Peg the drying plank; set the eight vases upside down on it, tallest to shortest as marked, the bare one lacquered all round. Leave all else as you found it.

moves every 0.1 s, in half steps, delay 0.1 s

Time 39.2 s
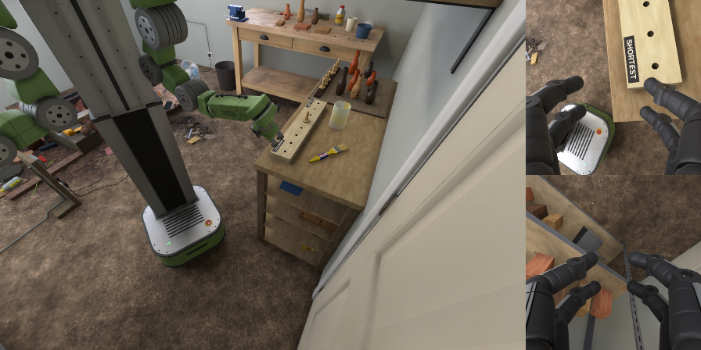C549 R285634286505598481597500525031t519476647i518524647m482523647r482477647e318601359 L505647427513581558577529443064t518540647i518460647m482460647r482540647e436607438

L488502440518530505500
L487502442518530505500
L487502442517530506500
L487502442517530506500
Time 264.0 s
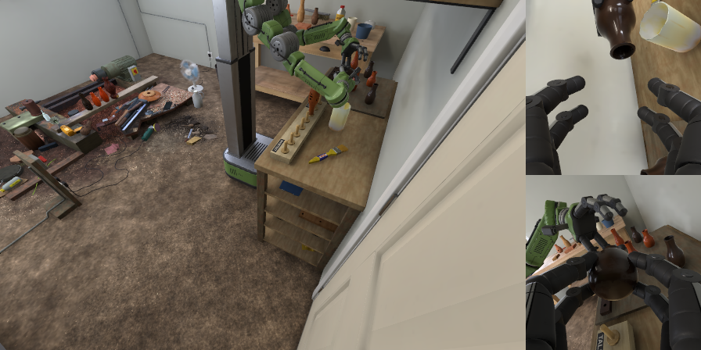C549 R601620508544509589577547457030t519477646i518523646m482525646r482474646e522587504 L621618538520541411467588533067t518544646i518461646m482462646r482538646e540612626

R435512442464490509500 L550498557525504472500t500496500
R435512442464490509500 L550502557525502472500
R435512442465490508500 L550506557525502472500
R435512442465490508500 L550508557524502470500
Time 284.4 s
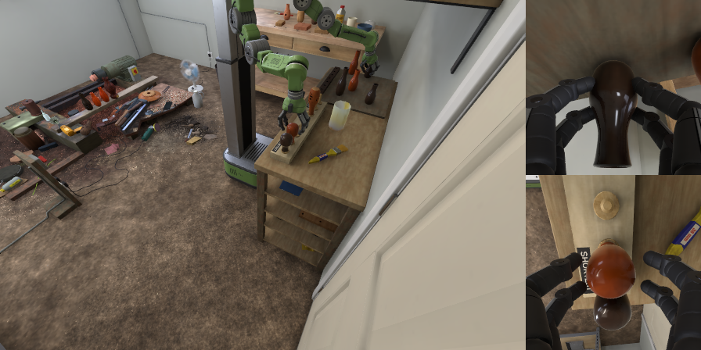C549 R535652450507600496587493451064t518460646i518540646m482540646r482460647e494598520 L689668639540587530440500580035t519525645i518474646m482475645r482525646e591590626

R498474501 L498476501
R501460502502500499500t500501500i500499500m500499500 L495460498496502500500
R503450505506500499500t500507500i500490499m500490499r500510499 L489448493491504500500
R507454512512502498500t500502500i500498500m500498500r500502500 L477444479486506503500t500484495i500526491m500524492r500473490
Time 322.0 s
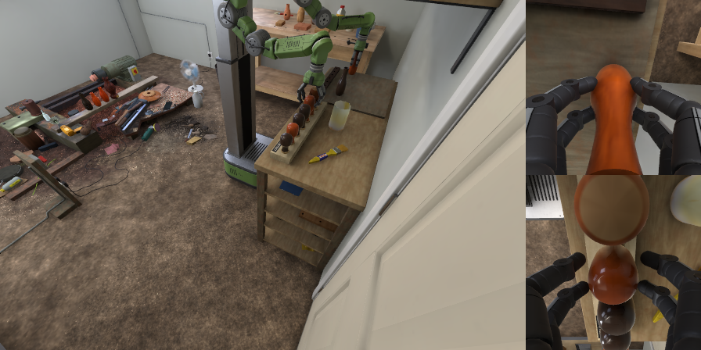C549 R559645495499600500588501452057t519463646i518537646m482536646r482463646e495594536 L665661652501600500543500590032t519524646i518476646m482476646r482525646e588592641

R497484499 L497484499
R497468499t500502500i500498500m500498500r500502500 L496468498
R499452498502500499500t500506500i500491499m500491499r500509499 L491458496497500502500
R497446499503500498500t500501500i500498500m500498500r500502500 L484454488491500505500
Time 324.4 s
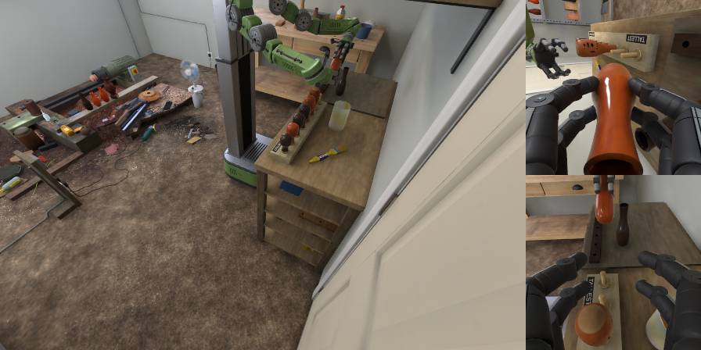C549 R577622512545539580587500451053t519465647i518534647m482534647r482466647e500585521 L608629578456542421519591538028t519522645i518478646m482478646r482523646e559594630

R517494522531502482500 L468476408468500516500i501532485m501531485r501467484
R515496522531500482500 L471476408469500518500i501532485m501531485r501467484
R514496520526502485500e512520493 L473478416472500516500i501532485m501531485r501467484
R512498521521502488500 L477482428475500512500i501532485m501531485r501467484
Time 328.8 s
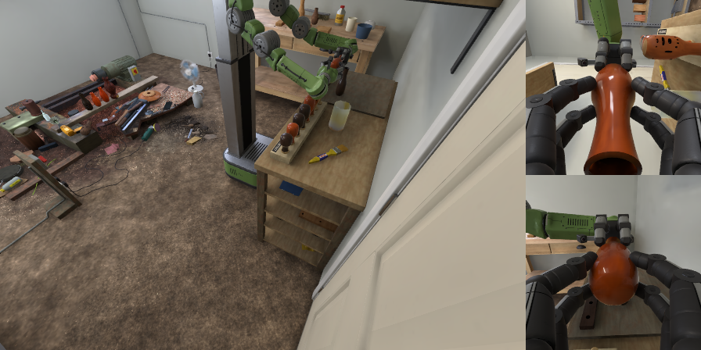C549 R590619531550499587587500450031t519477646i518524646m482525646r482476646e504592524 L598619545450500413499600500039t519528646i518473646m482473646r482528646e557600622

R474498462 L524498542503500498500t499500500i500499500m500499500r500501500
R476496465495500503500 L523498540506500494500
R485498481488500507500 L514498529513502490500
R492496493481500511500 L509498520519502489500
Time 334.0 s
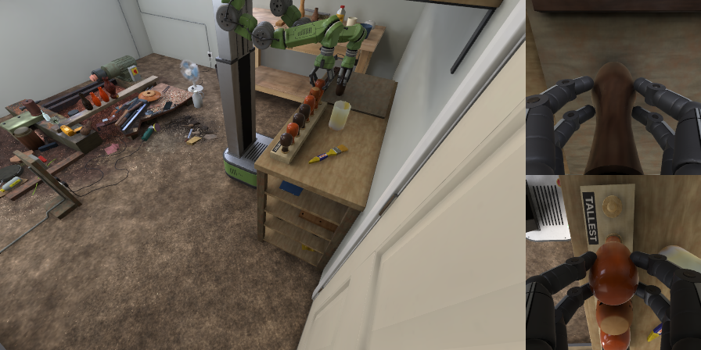C549 R575639525500600500587500451034t519476646i518526646m482526646r482474646e501588541 L624659576500600500550500587040t518528646i518472646m482472646r482528646e557600615

Rt500498500i500502500m500502500r500499500 Lt500501500i500499500m500504500r500496500
Rt500494500i500505500m500505500r500495500 Lm500499500r500496500
Rt499488500i500511500m500511500r500489500 Lt501500500i500501500m500501500r500501500
Rt499491500i500508500m500508500r500491500 Lt500489498i500514497m500514496r500487497
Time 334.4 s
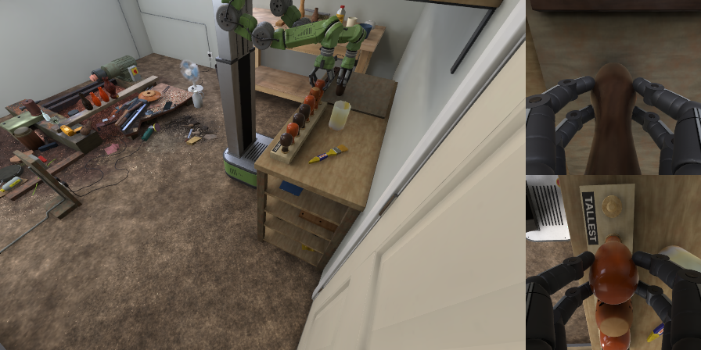C549 R576639525500600500587500451040t519472646i518529646m482529646r482472646e501588541 L624659576500600500550500587040t518528646i518472646m482474647r482525646e557600615

Rr500495500 Lt500482495i500525492m500525491r500477492
Rm500501500 Lt500484495i500522492m500522492r500479492
Lt500483494i500524491m500524491r500477491
hold
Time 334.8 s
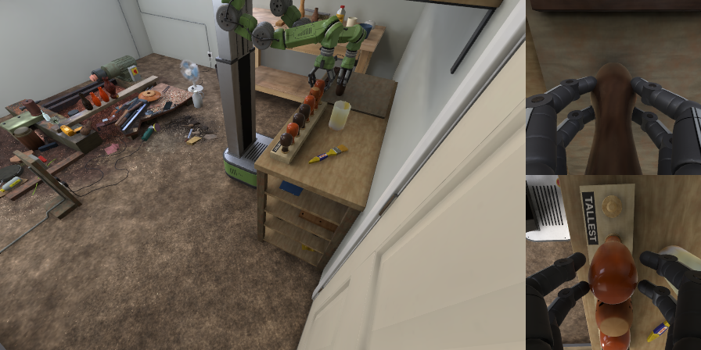C549 R576639525500600500587500451057t518463646i518536646m482536646r482464646e501588541 L624659576500600500550500587033t519525646i518475646m482477646r482523646e557600615

R498496501 L498496501
R498484501 L498486501
R496468500t500502500i500498500m500498500r500502500 L498472501
R496452500t500506499i500491499m500491499r500509499 L496464500497500502500
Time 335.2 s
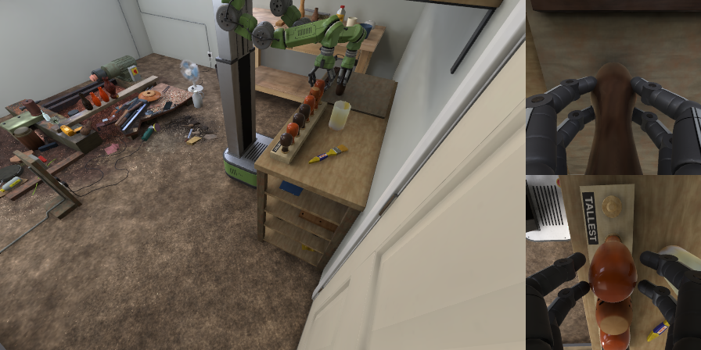C549 R576638525500600500587500451057t518463646i518536646m482536646r482464646e501588541 L624658576500600500550500587033t519525646i518475646m482477646r482522646e557600615

R497446499503500498500t500502500i500498500m500498500r500501500 L495460498491500505500t499482493i500526490m500525490r500476490
R497460499509500495500r500499500 L494464497484500509500t499480492i500529488m500528488r500472488
R499478498516500491500i500503501 L492470493479500512500t499477491i500532486m500531486r500469486
R498488497523500487500 L487476489475500517500t499476490i500534485m500533485r500468485
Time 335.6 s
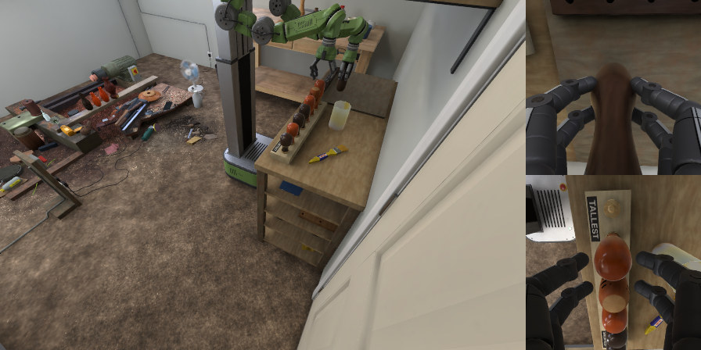C549 R575628525502600503587500451050t518466646i518533646m482533646r482467646e501583540 L623650575497600493550508586033t519524646i518476646m482477646r482522646e558597616

R499490494528500484500 L484474484471500518500
R500490491530500483500 L483474482470500517500
R500490491531500482500 L480476481470500517500
R500492491533500481500 L479476480470500517500
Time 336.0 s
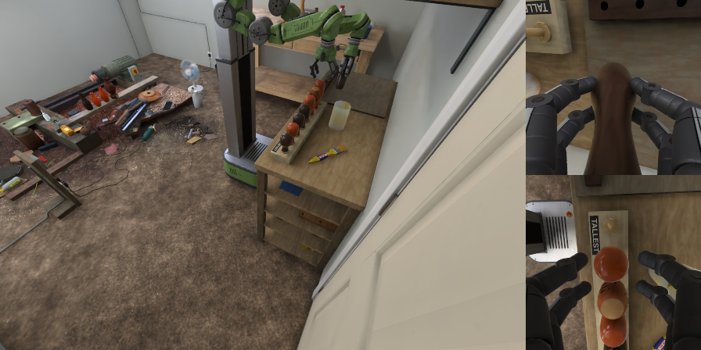C549 R576626524513597522587500451052t518466646i518534647m482534646r482466646e498583538 L620645572485595473547531582032t519524646i518476646m482477646r482522646e559595618

R501492490533500481500 L478476478470500517500
R503492489530500481500 L478478478470500517500
R503494489530500481500 L478476478470502517500
R504494491531500482500 L478476478470502517500
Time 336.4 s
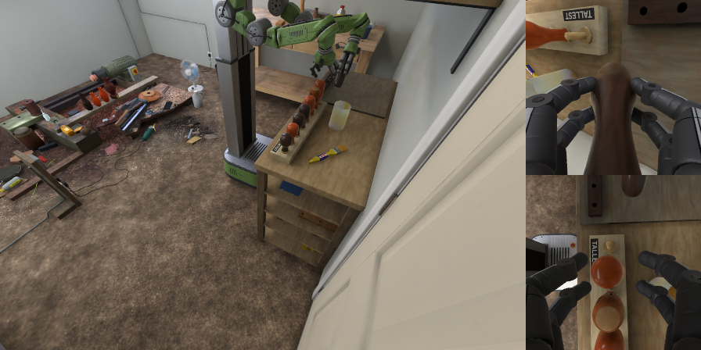C549 R577624522526585545587499451052t518466646i518534647m482534646r482466646e496583535 L615640566473584453542555573032t519524646i518476646m482477646r482522646e559594621

R504494491531500482500 L478478478471500518500
R504494491531500482500 L478478478471500518500
R504494491531502482500 L479478480470500517500
R504494491531502482500 L479478480470500517500
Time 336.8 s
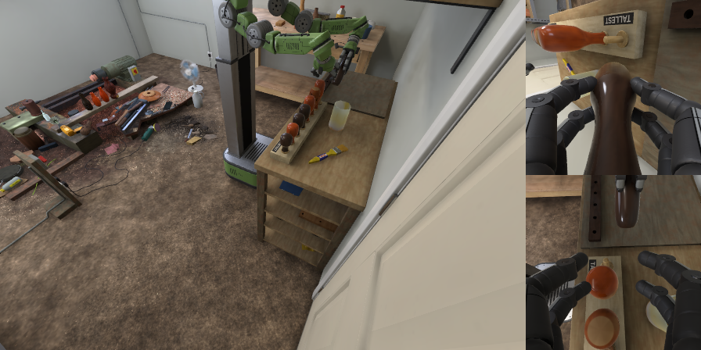C549 R579622521536568564587500451052t518466646i518534647m482534646r482466646e497584531 L611635560463567436534574558032t519524646i518476646m482477646r482522646e560593622

R505498493533500481500 L478478478470500517500
R505498493532500480500 L478478478470500517500
R504498495530500481500 L479478480470500517500
R503498498531500482500 L479478480470500517500
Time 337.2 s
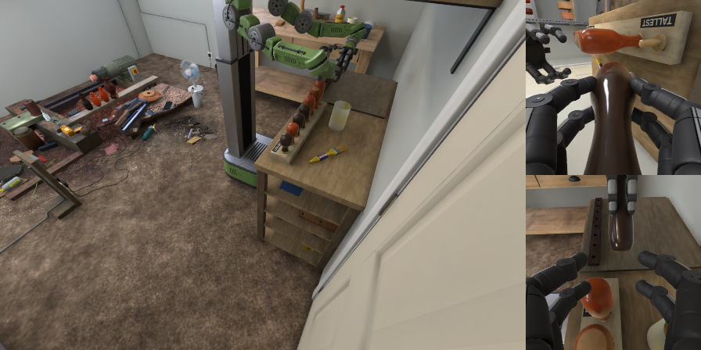C549 R581621519545545577587499450052t518466646i518534647m482534646r482466646e499586526 L606629555456546423523589540032t519524646i518476646m482477646r482522646e560594623

R504498500531502482500 L479478480470500517500
R505498502531502482500 L479478480470500517500
R505500504530500483500 L480476481470500517500
R505500504524500486500 L481480483474500515500
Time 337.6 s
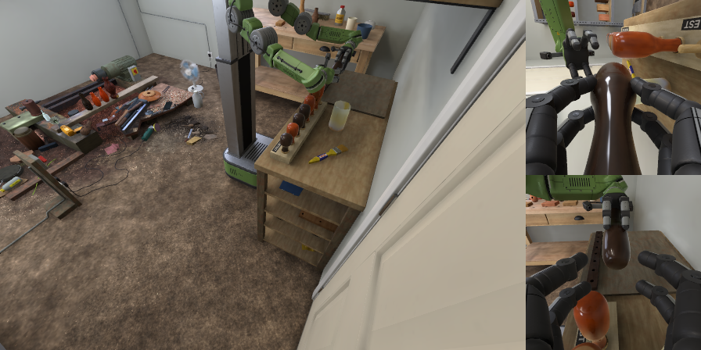C549 R582620519550519585586500450052t518466646i518534647m482534646r482466646e501588521 L602624550451522416511597519032t519524646i518476646m482477646r482522646e559596623

R504500507519500489500 L485484486477500513500
R507500517511500491500 L487488489483500510500
R509502525507500496500 L490490494488500507500
R505498518
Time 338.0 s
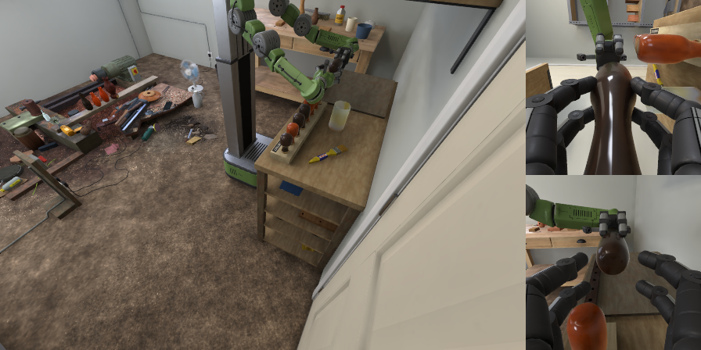C549 R584619520550501586586499450052t518466646i518534647m482534646r482466646e504590519 L599620546450503413502600502032t519524646i518476646m482477646r482522646e559597622

hold
R498500501 L498498501
hold
R499498503
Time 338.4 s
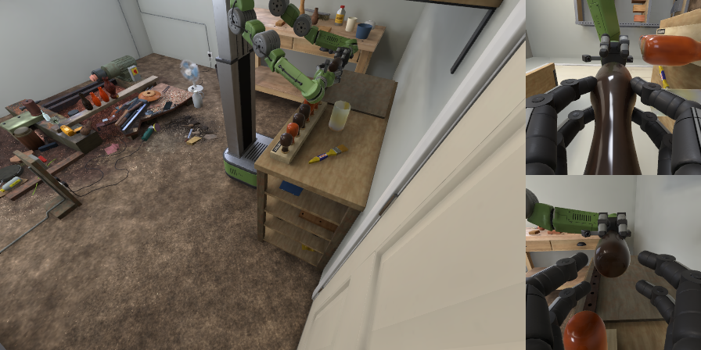C549 R585619522550500586586500450052t518466646i518534647m482534646r482466646e504590520 L598619546450500413500600500032t519524646i518476646m482477646r482522646e559598622

R502498512
R507498521
R510496526
R511496528499500498500t500502500i500497500m500497500r500502500
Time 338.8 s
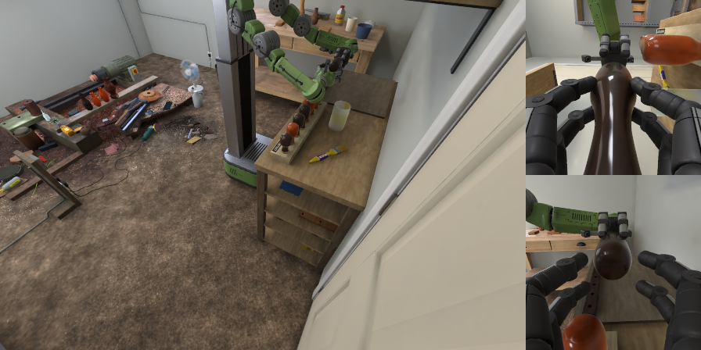C549 R586620524550500586586500450052t518466646i518534647m482534646r482466646e504591521 L599619546450500413500600500032t519524646i518476646m482477646r482522646e559598622

R511498528t500505500i500495500m500495500r500505500
R513498527i500495500
R514498524t500505500i500495500m500495500r500505500
R510500522t500505500i500495500m500495500r500504500
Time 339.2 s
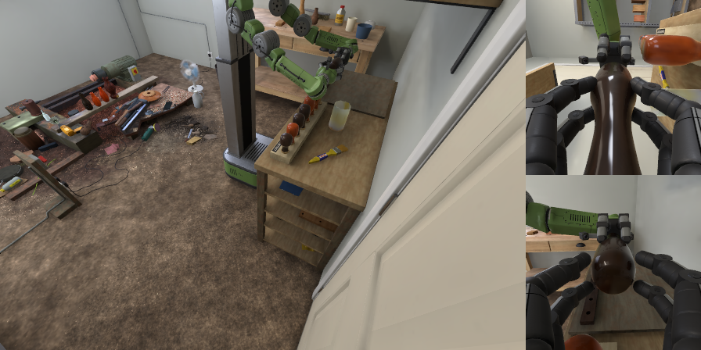C549 R589619530550500586586499450045t518470646i518531647m482530646r482469646e504591524 L599619546450500413500600500032t519524646i518476646m482477646r482522646e559598622

R503500514t500505500i500495500m500495500r500505500
Rt500499500i500495500m500495500r500504500
Rt500499500i500499500m500501500r500504500
Rt500506499i500492498m500493498r500506499
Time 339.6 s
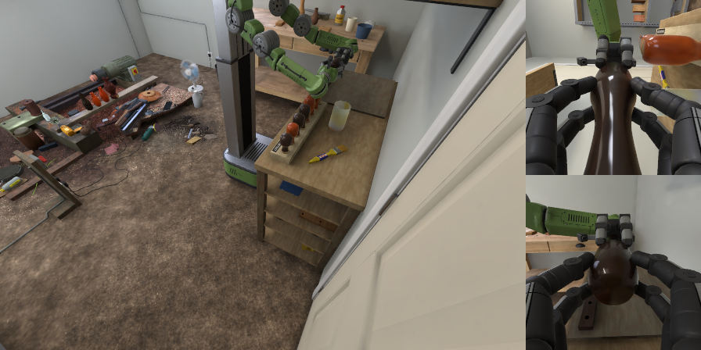C549 R591619533550500586586499450037t518473647i518526647m482526647r482473646e504592525 L599619546450500413500600500032t519524646i518476646m482477646r482522646e559598622

Rt500517495i500478492m500479493r500521493
Rt500525491i500466485m500467486r500533486
Rt500525490i500464483m500465484r500535484
hold
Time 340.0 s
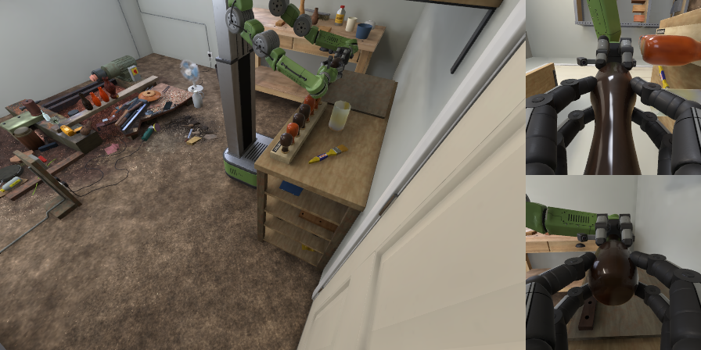C549 R591619533550500586586499450033t519475646i518524646m482525646r482476646e504592525 L599619546450500413500600500032t519524646i518476646m482477646r482522646e559598622

Rr500533485
hold
Lt500482493i500526489m500525490r500476490
R498496501 Lt500494499i500509498m500509498r500491498
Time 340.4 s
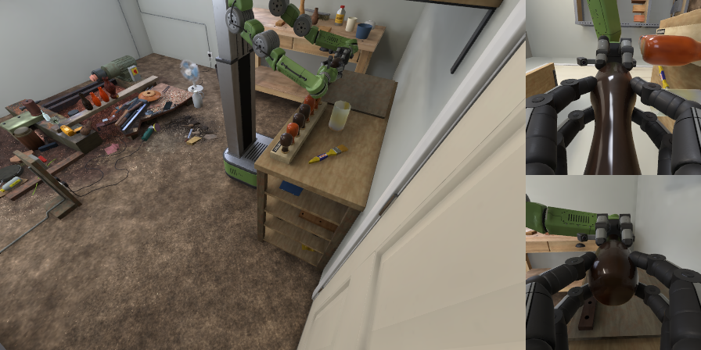C549 R591619533550500586586499450032t519476646i518524646m482524646r482476646e504592525 L599619546450500413500600500032t519524646i518476646m482477646r482522646e559597622

R498494501 L498496501t500501500i500499500m500499500r500501500
Li500499500m500499500r500501500
Lt500502500i500499500m500499500r500501500
Lt500502500i500499500m500499500r500502500
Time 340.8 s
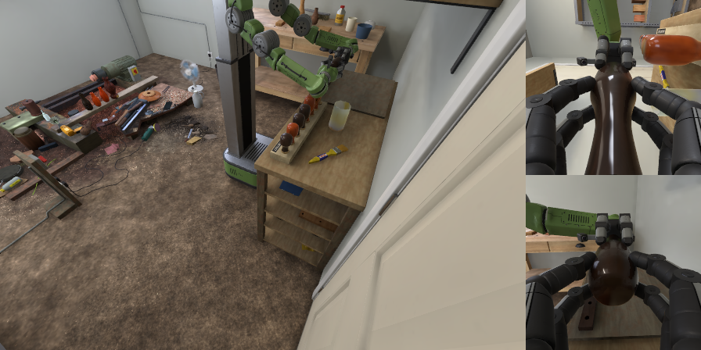C549 R591619533550500586586499450032t519476646i518524646m482524646r482476646e504592526 L599619546450500413500600500037t519526646i518473646m482475646r482524646e559597622

R497498499 L499498503t500506500i500495500m500494500r500507500
R490498487 L505498513t499512500i500488500m500486500r500515500
R483498475 L512498525t499502500i500496500m500495500r500504500
R478498464 L520498539t500504500i500495500m500494500r500505500
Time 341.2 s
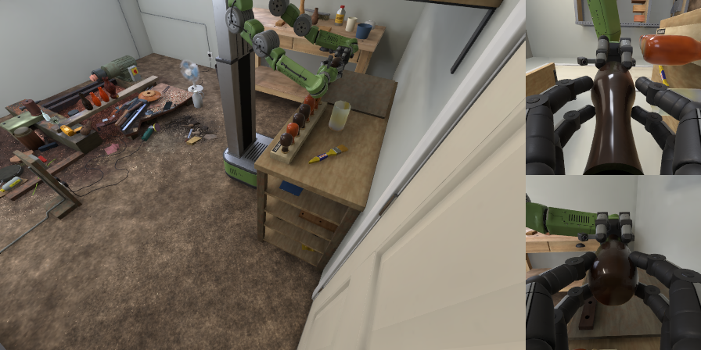C549 R590619532550500586586499450032t519476646i518524646m482524646r482476646e504592525 L599619547450500413500600500048t519533646i518469646m482469647r482531646e559597622

R475498459498500501500 L525498548502500499500t500507500i500493500m500493500r500507500
R480498468493498504500 L521498545510500494500t500514500i500487500m500487500r500514500
R487496485488498507500 L517496539517502490500t500517500i500483500m500483500r500517500
R491496496481500511500 L517494539524502486500t500517500i500482500m500482500r500518500
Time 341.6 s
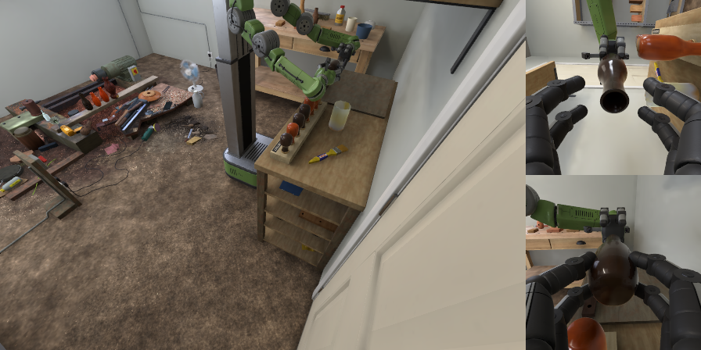C549 R586619524550503587587499450032t519476646i518524646m482524646r482476646e503590522 L604619556450504413502600503066t519542646i518460646m482460647r482540646e562596625

R493496499474500515500 L516494541528500484500t500518500i500481500m500481500r500519500
R494494501470500517500 L515496542529500482500t500518500i500482500m500482500r500519500
R494494506469500518500 L516498541529502482500t500514501i500484500m500483500r500517500
R495496507469500518500 L518496540531502482500t500508500
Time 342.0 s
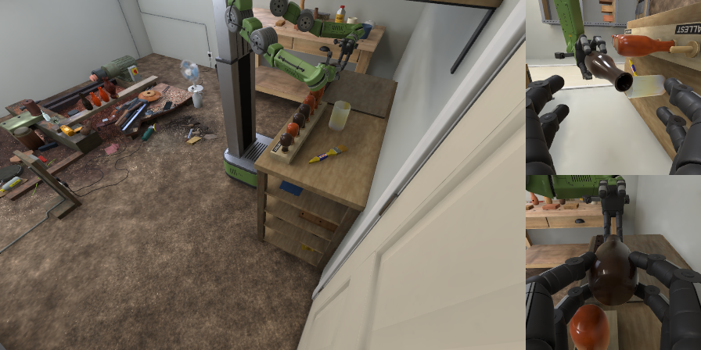C549 R584619523549524584587499450032t519476646i518524646m482524646r482476646e501588524 L608619565452526416513596523113t519565647i518436647m482437647r482563647e562592627

R498496508469498518500 L518496540531500482500t500504500i500495500
R497496511469498518500 L516498541531500482500
R495496512469500515500 L516498541531500482500
R497494515469500515500 L516498541530500483500
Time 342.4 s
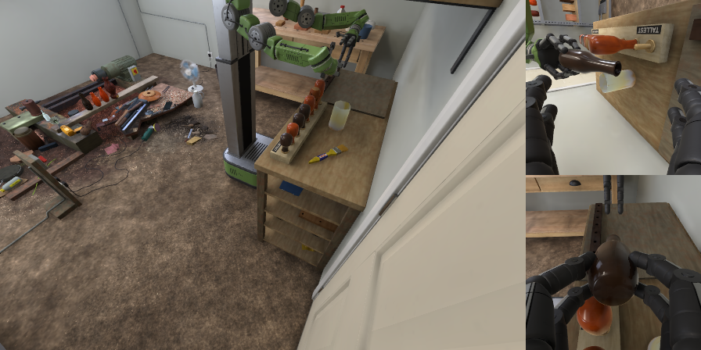C549 R584619525543549576587499451032t519476646i518524646m482524646r482476646e499585529 L613619574457551426526586544126t519574647i518426647m482426647r482574647e563588628

R498494517469500518500e501500518 L516496541530500483500e502474499
R498496517469500518500e504508516 L518496540531502482500e501470497
R498498517469500518500e506508515 L517498539531502482500e498474497
R497498520470498517500e508502514 L517498539530500481500e496480498
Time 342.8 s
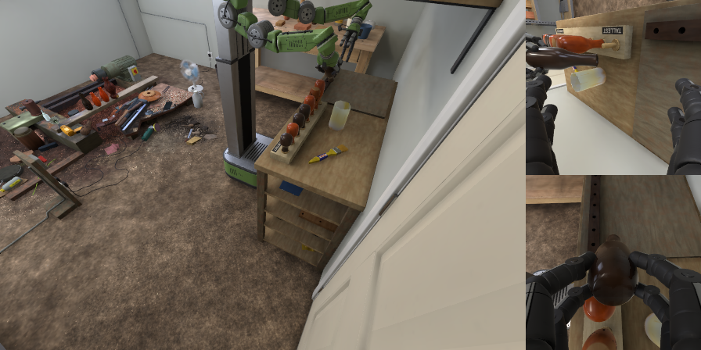C549 R584619528535571561587499451032t519476646i518524646m482524646r482476646e498585533 L617620584465572440536569562126t519574647i518426647m482426647r482574647e563583628

R497498520470498517500e512500514 L515498540530500481500e494484497
R498498522469500518500e515498514 L515498540530500483500
R499498523469500518500e515494514 L515498540530500483500
R499498523469500518500e516488516 L517498539531500482500
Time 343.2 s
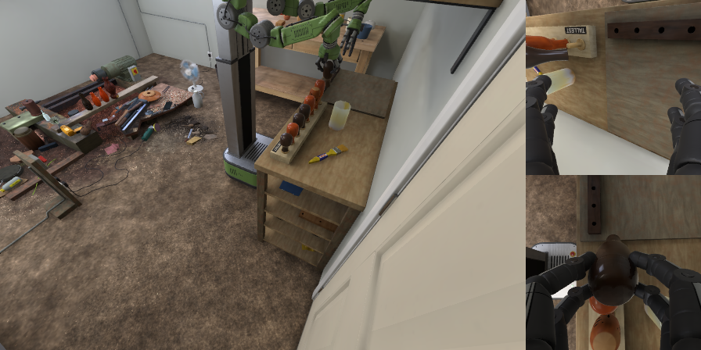C549 R583620531524587542587499452032t519476646i518524646m482524646r482476646e500585536 L622620593476588458544548576126t519574647i518426647m482426647r482574647e562579628

R499500523470500517500e521488516 L515498540531500482500e494498494
R498500522470500517500t499524490i501465484m501466485r501534485 L515498540531500482500e492496493
R498500522470500517500i501465484m501466485r501534485 L515498540530500483500e493504492
R498498522472500516500i501465484m501466485r501533485 L513500534528500484500e496510493
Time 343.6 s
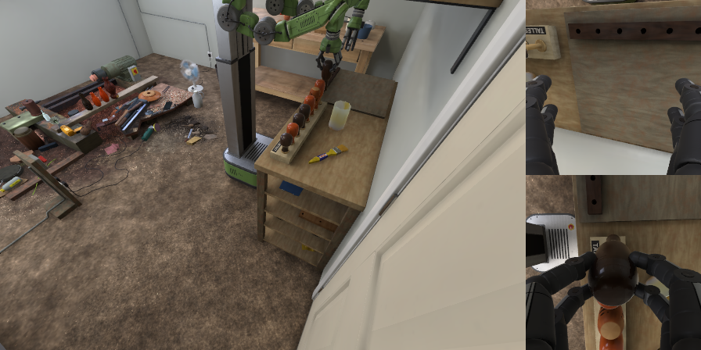C549 R583620536512597520587499452032t519476646i518524646m482524646r482476646e504583540 L627620602488597480549523584126t519574647i518426647m482426647r482574647e560579627

R499500519476500514500i501465484m501466485r501533485 L511500528524500486500e494510494
R499500514483500510500i501465484m501466485r501533485 L507498521517500490500e497508495
R499500510490500506500i501465484m501466485r501533485 L503498514512502493500e498504497
R498498504495498503500i501465484m501466485r501533485 L501498506
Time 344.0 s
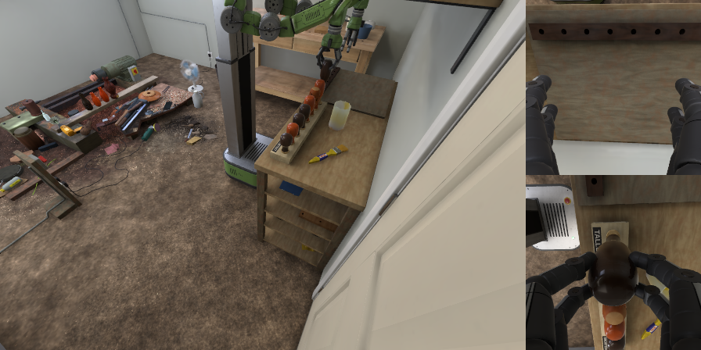C549 R583621539502600502587500451032t519476646i518524646m482524646r482476646e508580543 L630620610498600497550503587126t519574647i518426647m482426647r482574647e559581625

R496498500i501465484m501466485r501533485
Ri501465484m501466485r501533485
Ri501465484m501466485r501533484
R497500499i501465484m501466485r501533484
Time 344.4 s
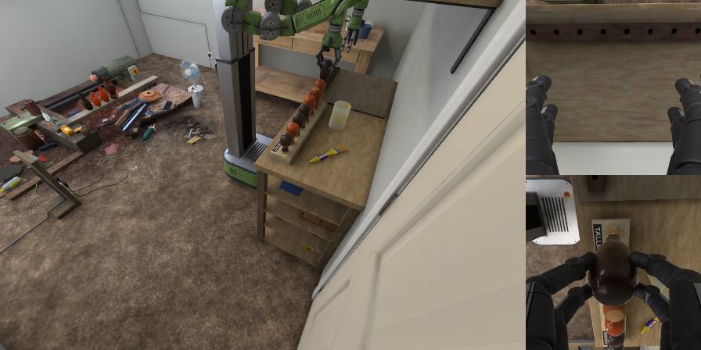C549 R583621540500600500588500452032t519476646i518524646m482524646r482476646e509579544 L630620610499600500551500586126t519574647i518426647m482426647r482574647e559581625

R499508498497500499500i501465484m501466485r501533485
R501516497i501465484m501466485r501533485
R500528500i501465484m501466485r501533485
R497536499i501465484m501466485r501533485
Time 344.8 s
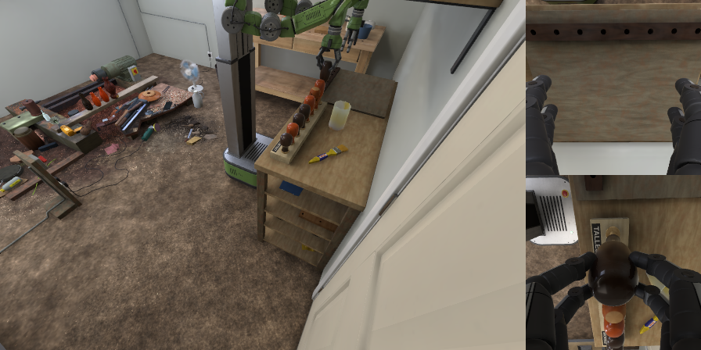C549 R584623540500600499588499452032t519476646i518524646m482524646r482476646e509581544 L630620610499600500551500586126t519574647i518426647m482426647r482574647e559581625

R496540500i501465484m501466485r501533485
R496540500i501465484m501466485r501533485
R497534499i502465484m502466485r502533485
R497526499t499519493i501473490m501474490r501526490
